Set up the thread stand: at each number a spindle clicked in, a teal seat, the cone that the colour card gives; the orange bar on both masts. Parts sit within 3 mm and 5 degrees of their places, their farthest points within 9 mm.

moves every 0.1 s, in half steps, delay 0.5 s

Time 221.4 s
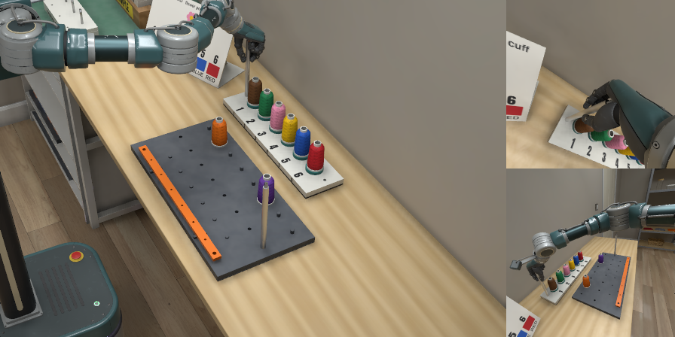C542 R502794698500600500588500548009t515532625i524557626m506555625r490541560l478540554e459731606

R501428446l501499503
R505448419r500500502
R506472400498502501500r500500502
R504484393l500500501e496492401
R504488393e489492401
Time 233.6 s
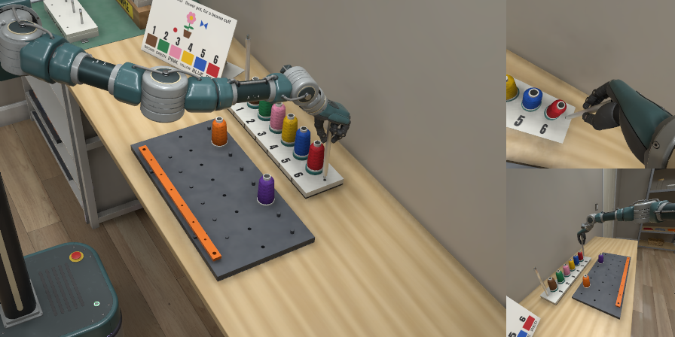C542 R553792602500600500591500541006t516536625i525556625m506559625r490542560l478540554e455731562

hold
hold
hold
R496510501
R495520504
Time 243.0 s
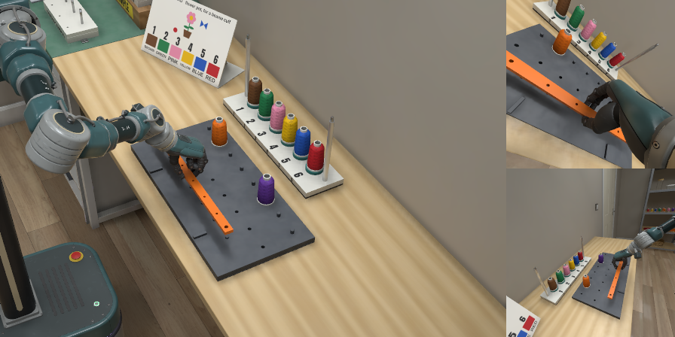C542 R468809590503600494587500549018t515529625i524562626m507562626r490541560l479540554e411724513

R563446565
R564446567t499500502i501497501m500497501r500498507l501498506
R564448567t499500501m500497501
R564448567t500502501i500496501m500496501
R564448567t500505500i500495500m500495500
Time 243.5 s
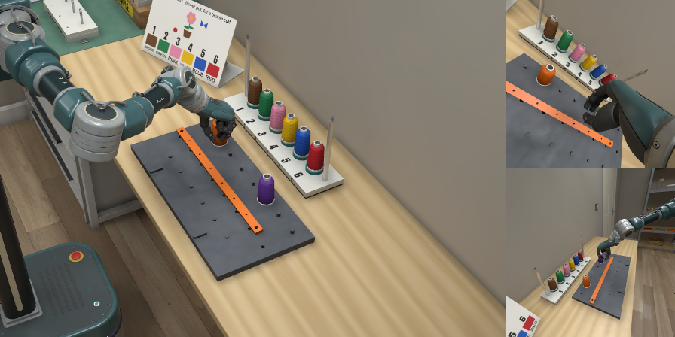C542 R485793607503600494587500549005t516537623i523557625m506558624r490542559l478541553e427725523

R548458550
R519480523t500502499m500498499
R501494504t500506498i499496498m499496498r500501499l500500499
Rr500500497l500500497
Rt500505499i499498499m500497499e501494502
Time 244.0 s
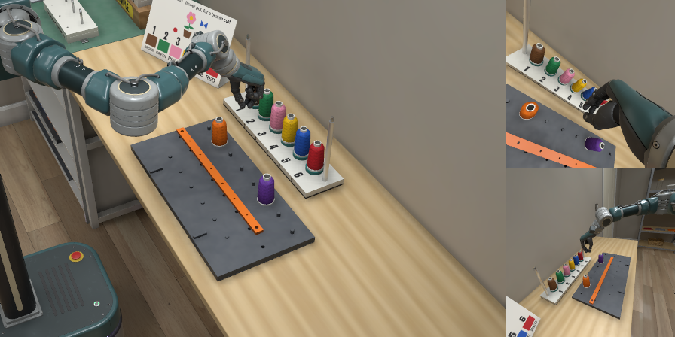C542 R503779625502600494587501549001t515538624i524554626m507554625r490540566l479539559e443722539

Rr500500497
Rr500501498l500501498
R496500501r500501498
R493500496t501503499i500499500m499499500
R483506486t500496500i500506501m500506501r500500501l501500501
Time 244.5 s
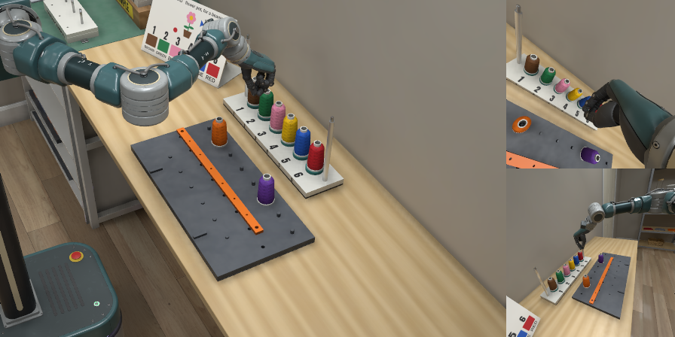C542 R508775630503600494587500549000t515542624i524550625m506550625r490540564l479539558e448720546

R469520474502500499500t500486500i502516501m500515500r500500502l501499503
R457544461502500501500t500482500i501515500m500518500
R450562452502500501500i500514499m500514500r500500502l500499503
R445572449504500501500r500500502
R445576449505500503500
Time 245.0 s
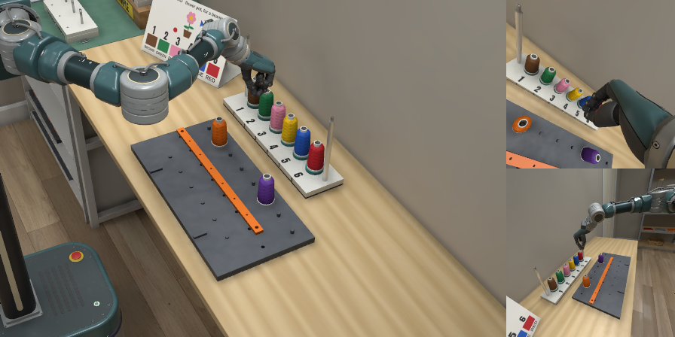C542 R507775629503600494587500549000t515542624i524551626m506551625r490541561l478540555e448720546

R446578451505498503500r500500502
R449578455
R453580455502500501500
R460574464502500501500
R472560475502500501500
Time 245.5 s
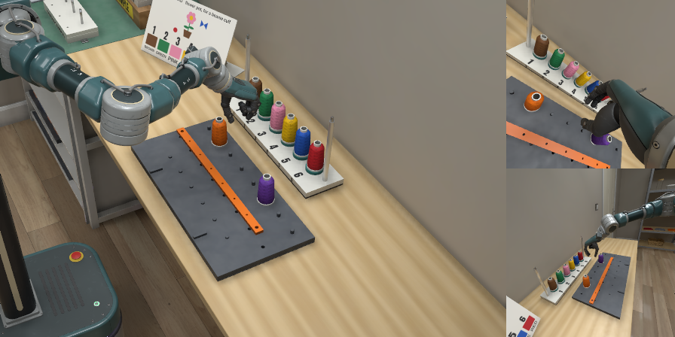C542 R496790617502600497587499549031t515524624i524569625m506570626r490541564l479539559e439724535

R483540486
R492518494
hold
hold
hold
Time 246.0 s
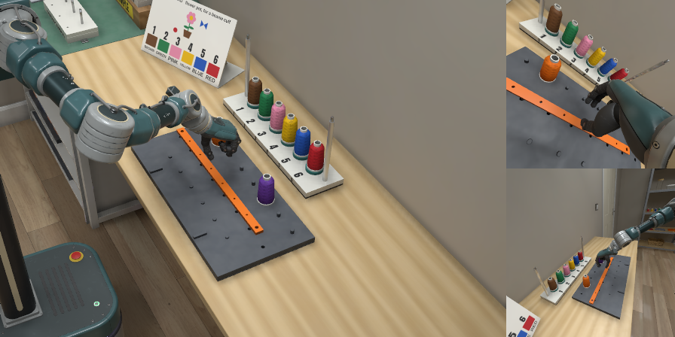C542 R484811606501600500587499550032t515523624i524570625m506570626r490541566l479539559e430728526

hold
R498514501
R500530500e512506511
R498544501e517506516
R499546502e518512518
R496538501e510516512
R498524501
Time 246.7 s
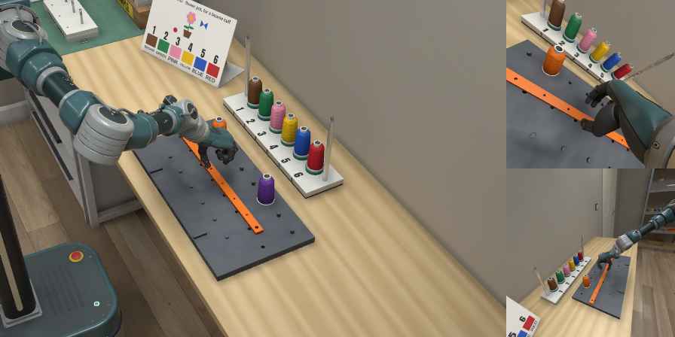C542 R483815605501600500587499550032t515523624i524570625m506570626r490541566l479539559e429729525

R498510501
hold
hold
hold
hold
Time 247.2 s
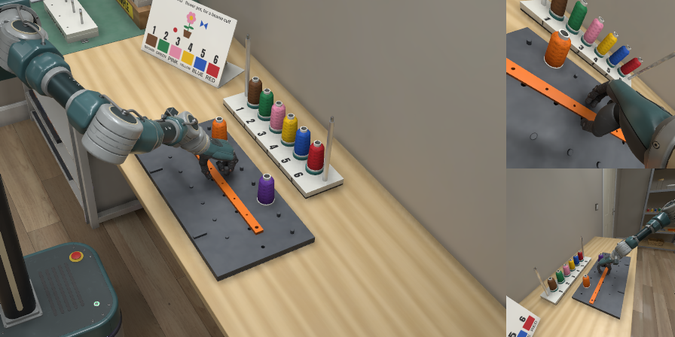C542 R483825605501600500587499550032t515523624i524570625m506570626r490541566l479539559e433732529

Rt500505500i500495500m500495500
hold
Ri500495500m500495500
Rt500504500i500495500m500495500
Rt500504500i500495500m500495500
Rt500504500i500495500m500495500
Rt500502500i499499500m500499500
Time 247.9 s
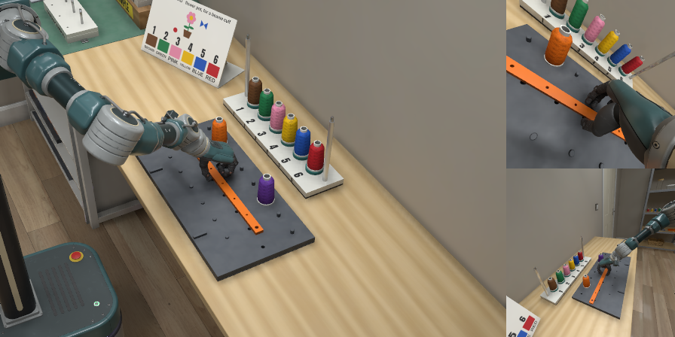C542 R484827605501600500587499550027t515525624i524568625m506568625r490541566l479539559e433733529

Rt500507498i499498499m500498499r500500499l500501499
Rt501511497i499496498m500497498r500500497l501500497
Rt501512497i499495498m500496498
R498492501t501512497i499494498m499494498r500500497l501500497
R498478501r499500497l500500497
R501456504t501511497
R507432510r500500497l500500498
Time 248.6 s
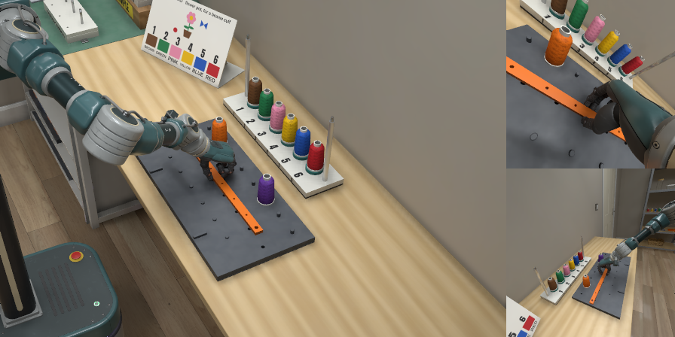C542 R483826605501600500587499550019t515528625i524562626m507562626r490541566l479539559e433733529

R517414522r500501497l500501498
R529408533
R540410542
R546414549r500501498l500501499
R549418552e538480537
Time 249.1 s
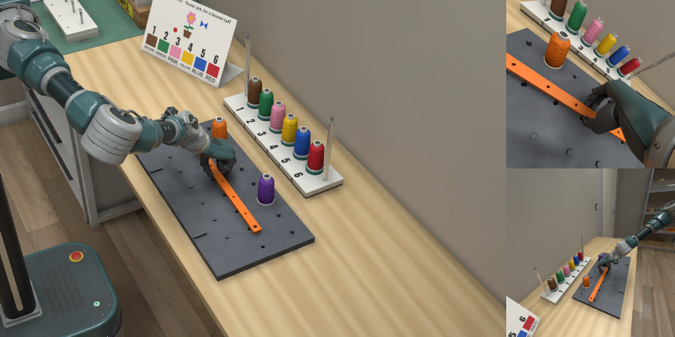C542 R484822605501600500587499550018t515529624i524562625m506562625r490540561l479539555e432731528

R551420554
R552422557t500511497r500501499l500501499
R553428559
R556428561
R557430560
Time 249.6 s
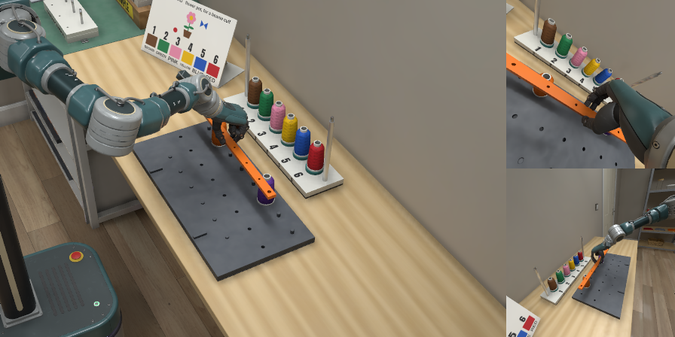C542 R492799614501600500587499549018t515529624i524562625m506562625r490541558l479540552e435727530

R557430560e539476570
R556430561e536472573
R556434561e533472578
R557438560499502498500
R549450554
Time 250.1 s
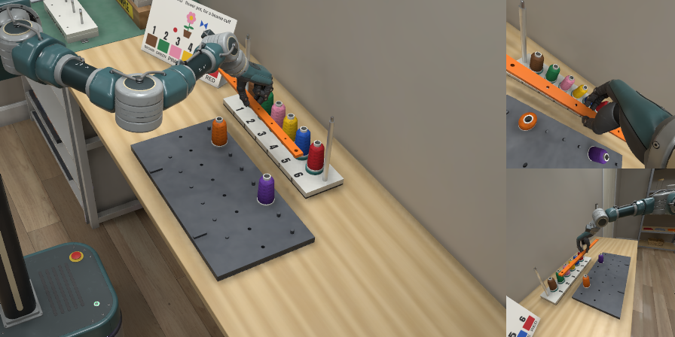C542 R507779629500600501587500550018t515529624i524562625m506562625r490543556l478542551e446721544

R535472542
R522488525
R507496510
R499498502
hold
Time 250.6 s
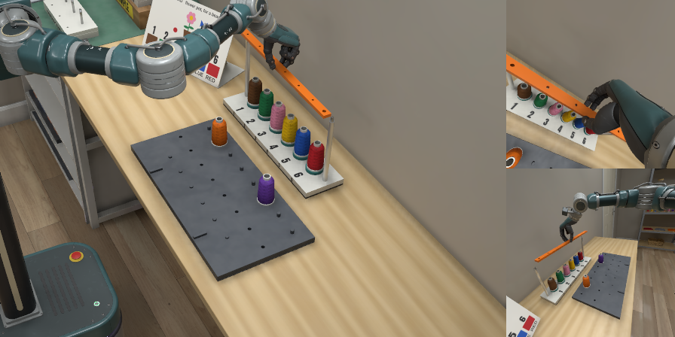C542 R524761645500600501587500549018t515529624i524562625m506562625r490543556l478542551e456714564

hold
hold
hold
hold
hold
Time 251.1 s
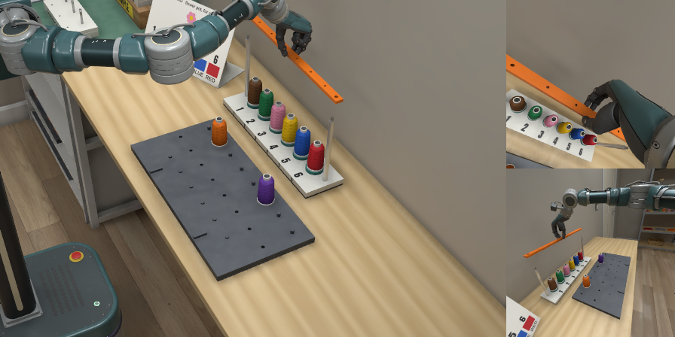C542 R530758651500600501587500549018t515529624i524562625m506562625r490543556l478542551e458713572

hold
R494496500
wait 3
R494510502
R492526500498500501500
R491542498
R491548498498498499500
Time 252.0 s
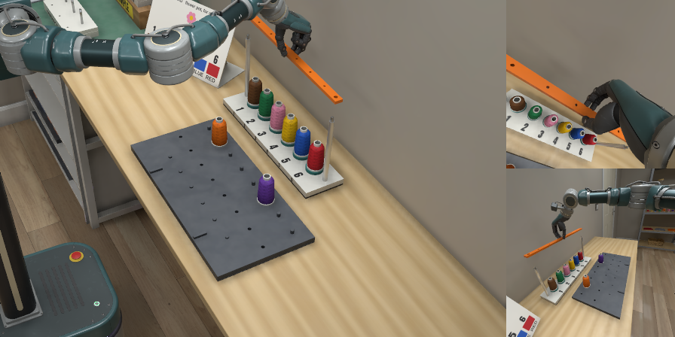C542 R529758651500600501587500549018t515529624i524562625m506562625r490543556l478542551e458713572

R494544500
R496534499
R496520499e501504502
R496510501
R496504501
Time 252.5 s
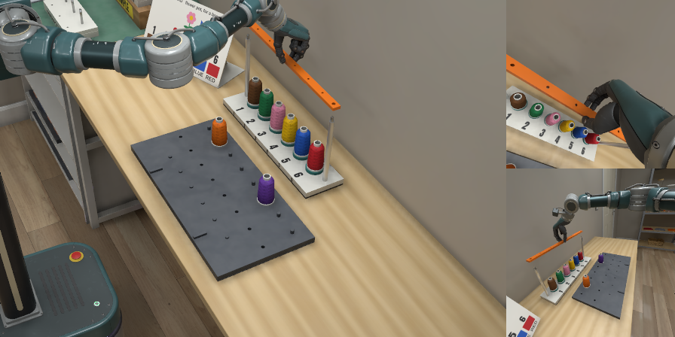C542 R528765651500600500587500549018t515529624i524562625m506562625r490543556l478542551e458715572

R496506501
R496504501
hold
R493500504
R492500509
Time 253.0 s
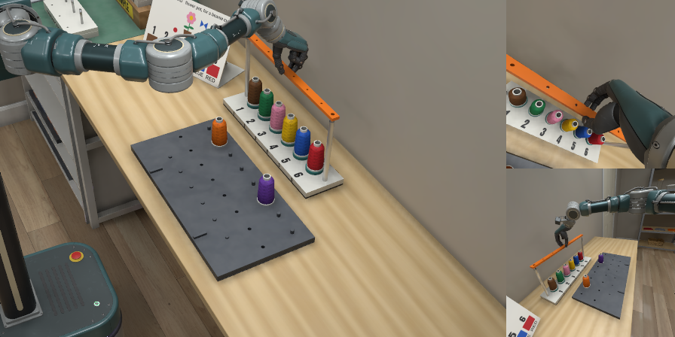C542 R528772651501600499587500550018t515529624i524562625m506562625r490543556l478542551e458718571

hold
hold
R496498499
hold
hold
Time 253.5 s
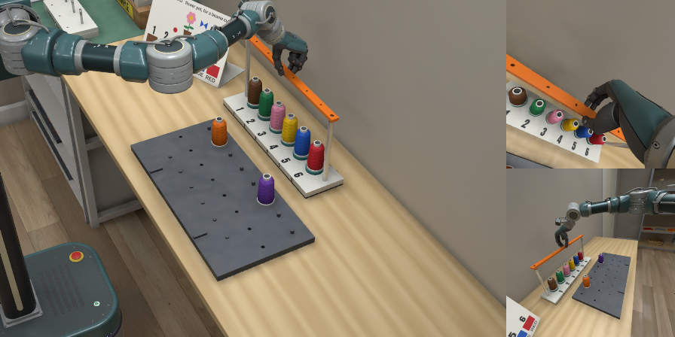C542 R528773651500600499587500550018t514529624i524562625m506562625r490543556l478542551e458718571

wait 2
R498504501t501516495i499493498m500491496
R500510500t502519495i499491498m500490496
R500512500t502519494
R500512500
R499516498498502501500
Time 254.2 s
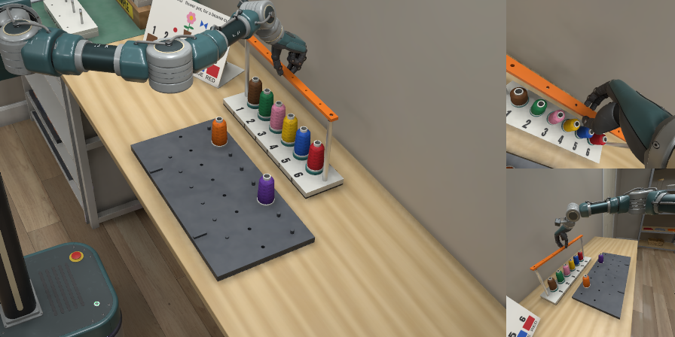C542 R528773652500600499587500550018t514529624i524562625m506562625r490543556l478542551e458719572

R499520498
hold
R498516499
R498508499
R496500499
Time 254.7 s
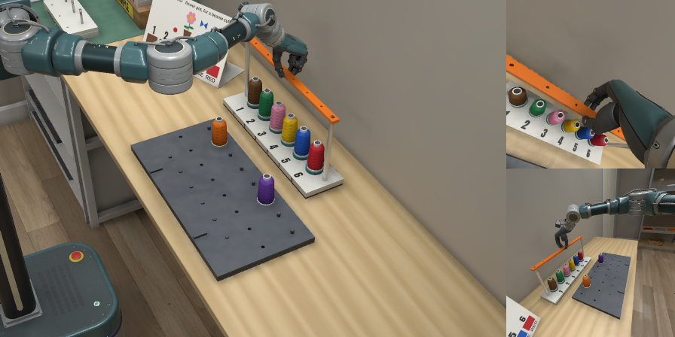C542 R528775652501600500587499549017t515530624i524561626m506562625r490543556l478542551e458720572

R496498499
hold
hold
hold
R496500499
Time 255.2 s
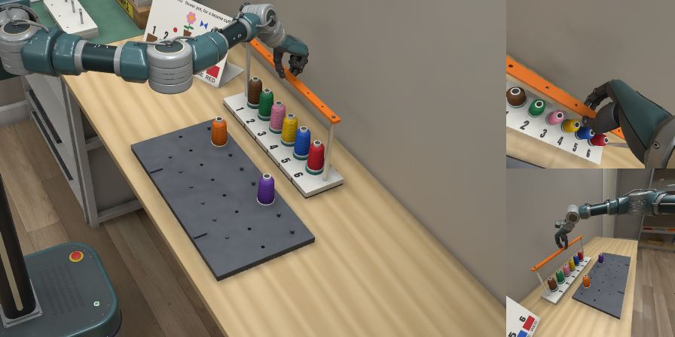C542 R529775652501600499587500549017t514530624i524561626m506562625r490543556l478542551e458720573

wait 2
Rt501509498i499496499m500495498
Rt500501500i500499500m500499500
Rt500499500i500501500m500501500
Rt500499500i500502500m500502500
Rt500498500i500503500m500502500
Rt500498500i500503500m500503500
Rt500492500i500509500m500509500r500499502l501498502
Rt500490500i500512500m500512500r500498506l501497503
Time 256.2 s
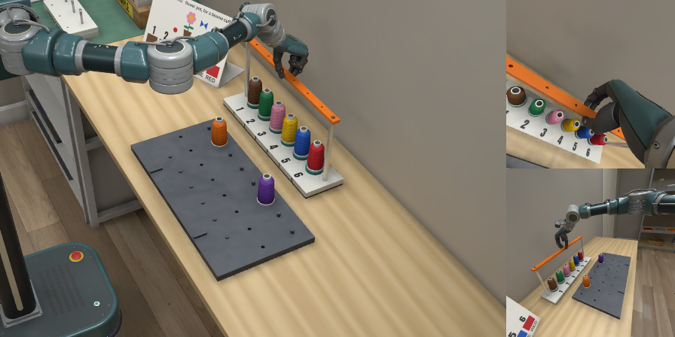C542 R529775651500600499587500549019t514528625i524562626m507562626r490543556l478542551e458720572

R496496501t501492500r500499505l500499504
Rr500499503l500499503
Rr500500502
Rr500500502l500500502
Ri500499500r500500502l501500502
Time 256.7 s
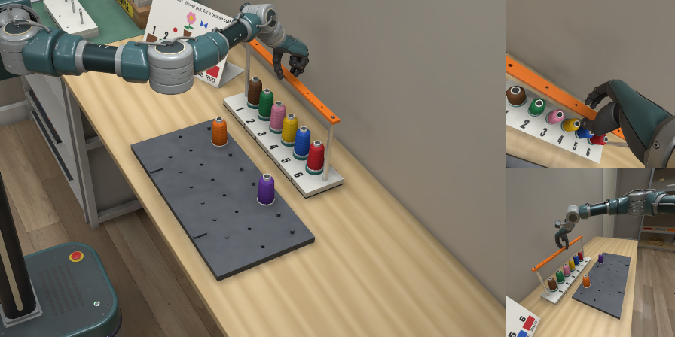C542 R529775651500600499587501549031t514523625i524569626m507569626r490542557l478540552e458720572

Rr500500502
R496488501r500500502l500500502
R496468501l500500502
R496444501r500499501
R496424501r500499501e499466504
R496424501
R499436502
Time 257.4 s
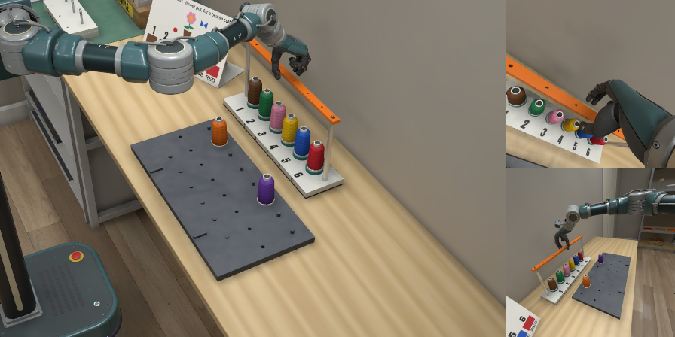C542 R529775651500600499587501549044t515517625i524576626m507577626r490541564l479539557e458720572

R498458501
hold
R496496501
hold
hold
